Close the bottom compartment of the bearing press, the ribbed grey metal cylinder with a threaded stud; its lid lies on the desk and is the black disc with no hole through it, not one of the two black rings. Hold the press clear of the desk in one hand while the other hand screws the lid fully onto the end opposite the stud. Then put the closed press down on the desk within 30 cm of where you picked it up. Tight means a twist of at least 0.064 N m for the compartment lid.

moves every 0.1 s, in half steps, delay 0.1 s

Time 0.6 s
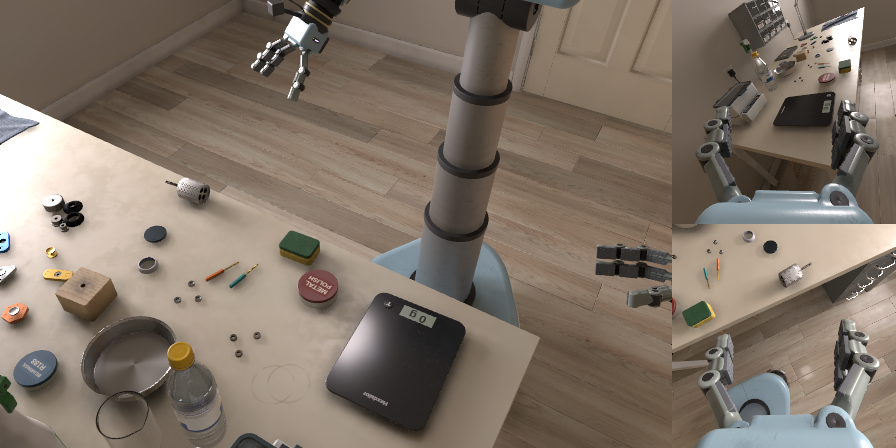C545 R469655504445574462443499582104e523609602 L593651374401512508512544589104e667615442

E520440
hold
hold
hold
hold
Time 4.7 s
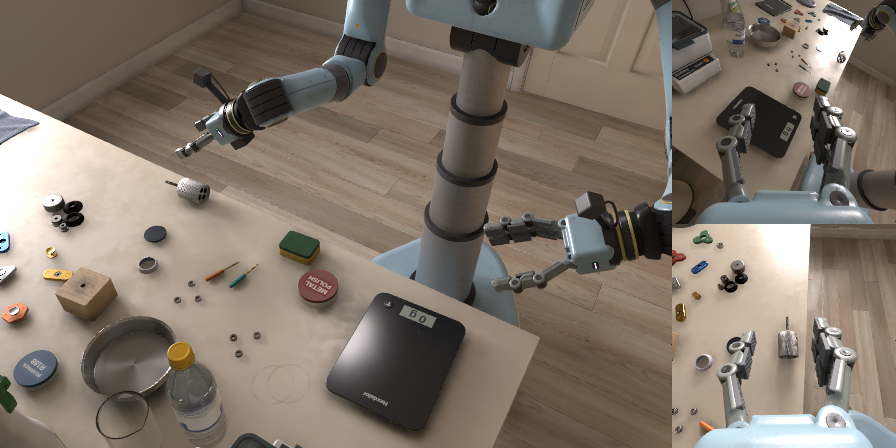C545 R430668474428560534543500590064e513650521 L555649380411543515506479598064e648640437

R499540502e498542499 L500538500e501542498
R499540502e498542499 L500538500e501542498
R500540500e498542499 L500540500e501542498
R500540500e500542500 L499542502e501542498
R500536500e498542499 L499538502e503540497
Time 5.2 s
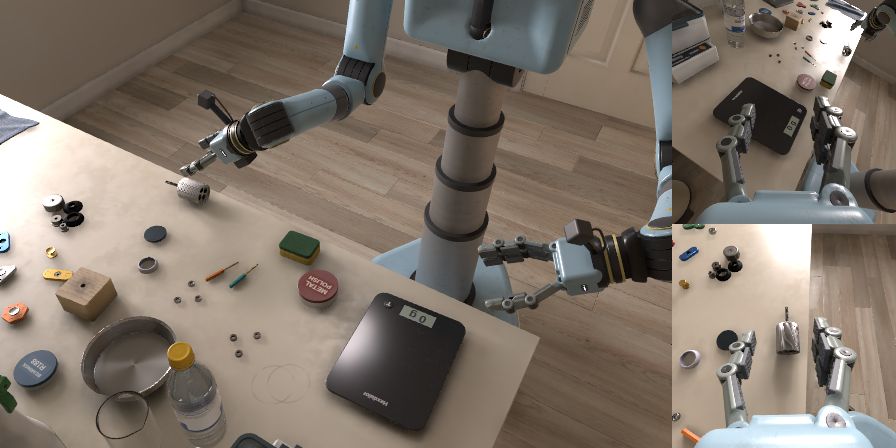C545 R431680475428560534543500590064e513662521 L555660380411543515506479598064e648651436

R500528500e497542497 L500528500e504538493
R500514500e499528497 L502512501e504524493
hold
hold
hold
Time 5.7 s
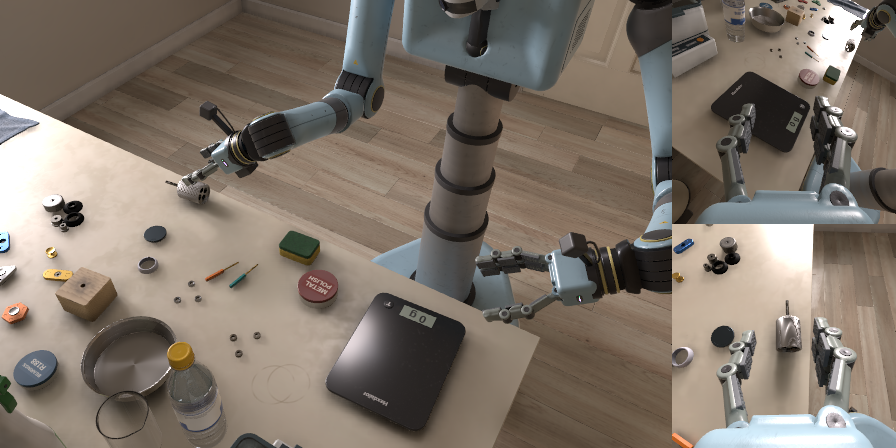C545 R430684474427560534542500591064e513670520 L555665380411543514506480598064e649659435

hold
L500502500
R496518505
R489548515501498498500
R482566521
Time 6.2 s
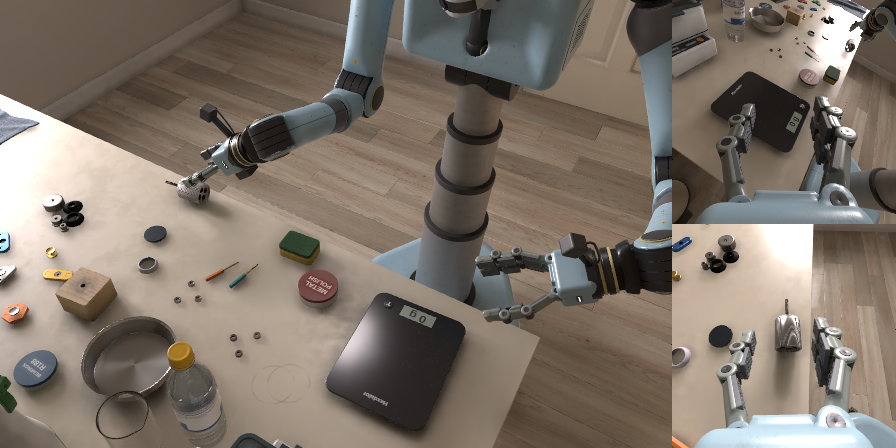C545 R430687475428560534542500591064e513670521 L555665380411543514506479598064e649658435

R479566518
R479554512
R484542509
R489526507
R497512503
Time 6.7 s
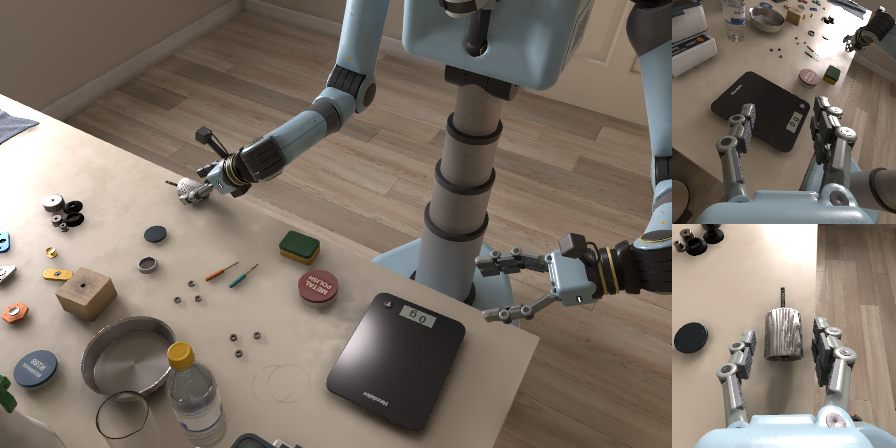C545 R425702479428560534542499591064e509670527 L555665380411543514506479598064e649659435

hold
hold
R500500500500500500467
hold
hold
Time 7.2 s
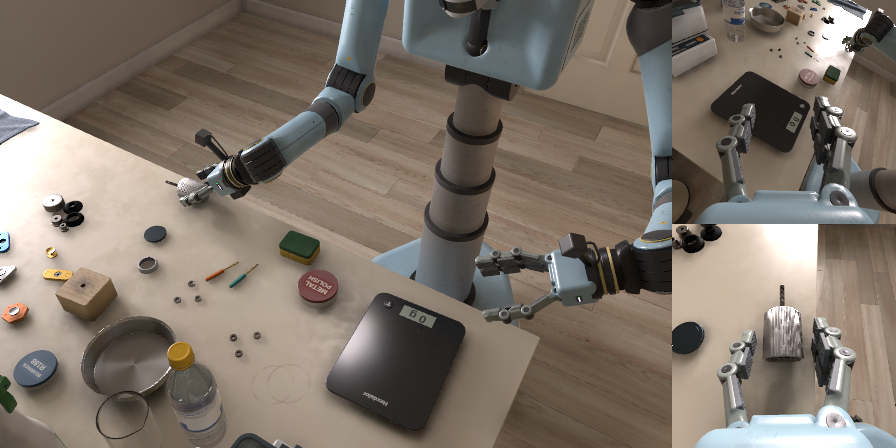C545 R424703479428560534542499591060e509670527 L555665380411543514506479598064e649659435

hold
hold
hold
hold
hold
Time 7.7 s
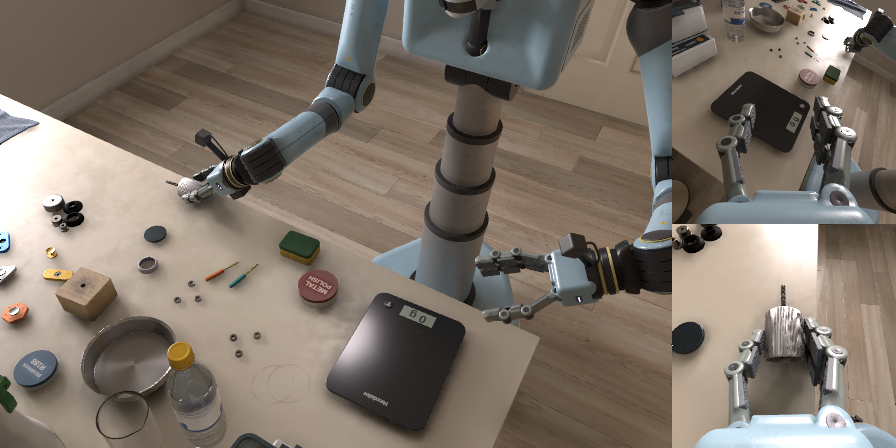C545 R424703479428560534542499591044e508670527 L555665380411543514506479598064e649659435

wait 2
R501466498498496499500 L476480502513494498500
R502434494496490499500 L449462506528488497500
R511412480491478497500 L434450507537486496500
R521402463485466495500 L430446508540486494500
R532396448481458494500 L428440507542488493500
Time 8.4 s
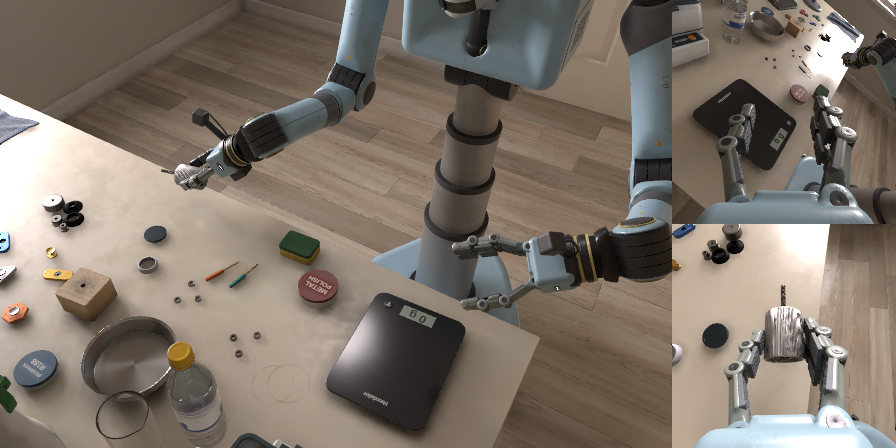C545 R426689476426563522531503595044e509671529 L544657381411542516497459591064e639660434

R538396437479452493500 L426438507545490492500
R543398428479450493500 L424438506547494491500
R548402421479450493500 L424438506546496488500
R553410417479452493500 L426436507545500486500
R557414412480450491500 L425436509544502483500
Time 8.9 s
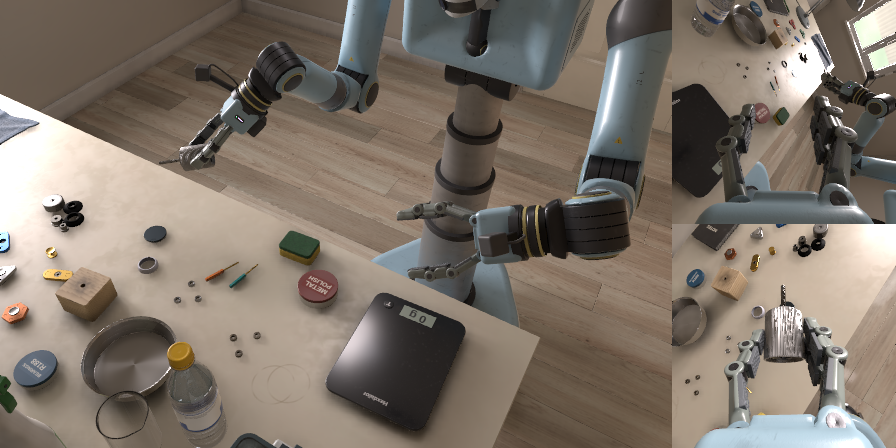C545 R438662458431568478489520597044e510670527 L524641382413541528486426566064e613656427

R563422407478450490500 L423436508543504479500
R564428403478450490500 L423436508542506476500
R567434400477450492500 L423438510539506473500
R572438400477448492500 L425442510534508469500
R574442398478448490500 L428448514528508467500
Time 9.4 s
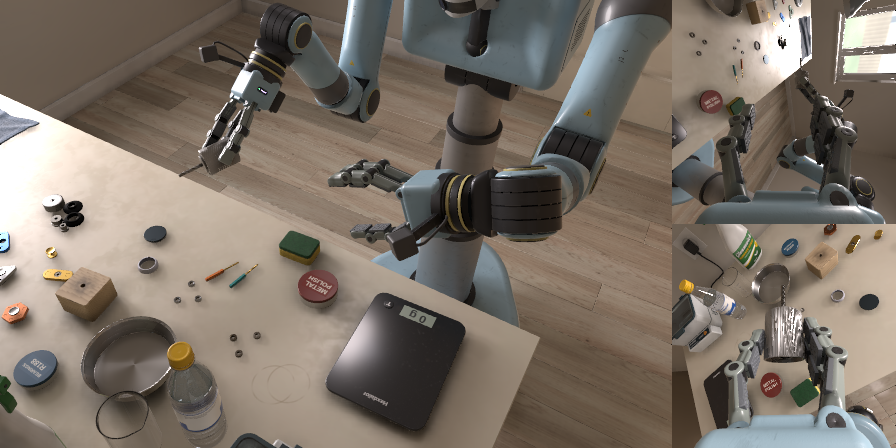C545 R455644433455565439451539578044e510667512 L503625385425544549470411535064e587637417

R574444400478450490500 L431454517524508468500
R570442405478452490500 L437468519518506470500
R564442416480456491500 L446482522513504473500
R552446433484462492500 L460500525508502482500
R540456450487472496500 L473512523503502491500
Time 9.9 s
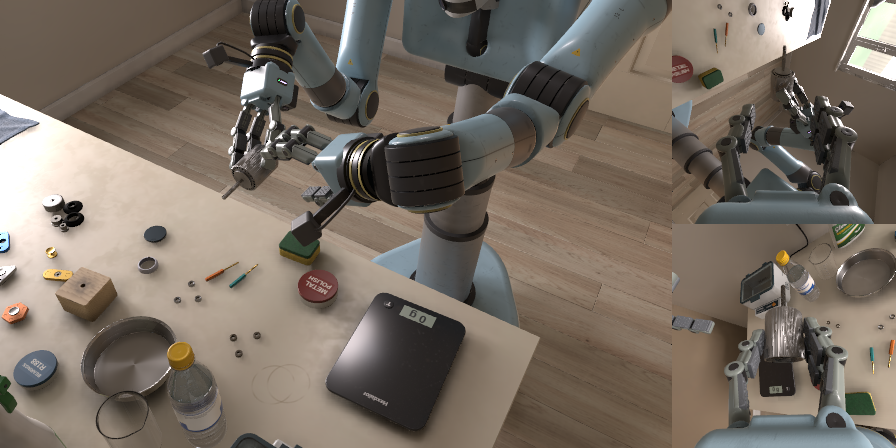C545 R472629409490555417429554544044e508660498 L486616390443552563448417521064e570607412

R522472472492484497500 L487512513
hold
R502496501498498499500
hold
R500500500
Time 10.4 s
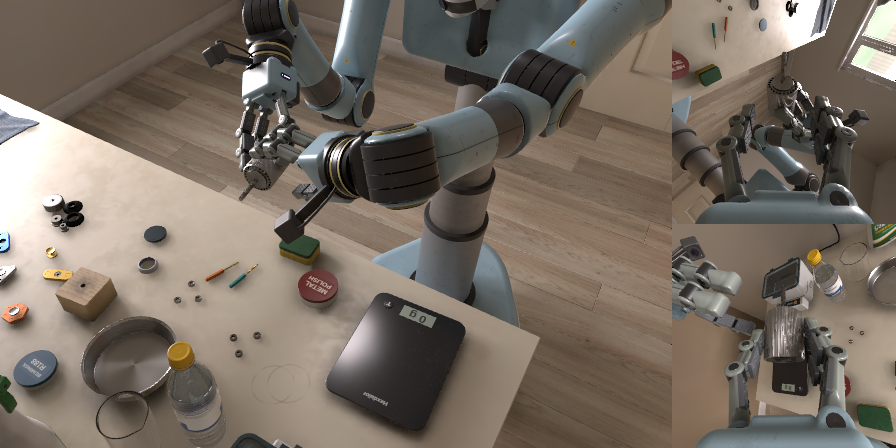C545 R476625404500551414425557534044e506657494 L483618392444553564446418521064e567604414

L499502504
L489516520497498501500
L480530535
L473534542497500501500
L473528537
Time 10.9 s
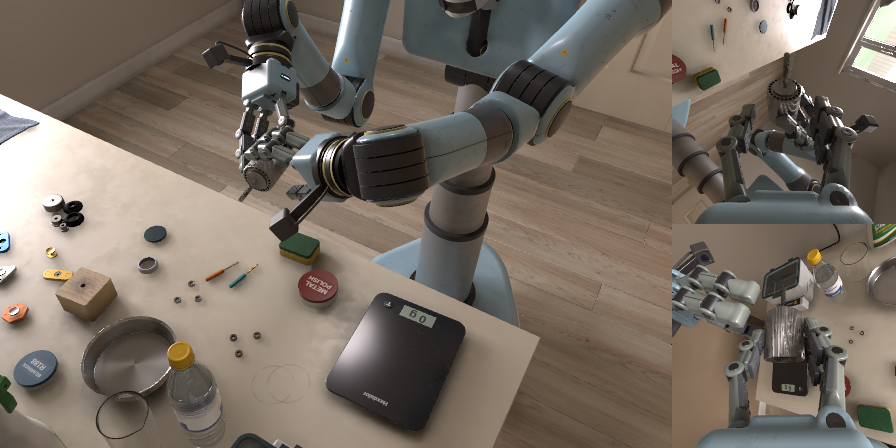C545 R476625404500551414425557534044e506658494 L480622397443554563447418522064e566609417

L478524528
L482518523
L489510513
hold
hold
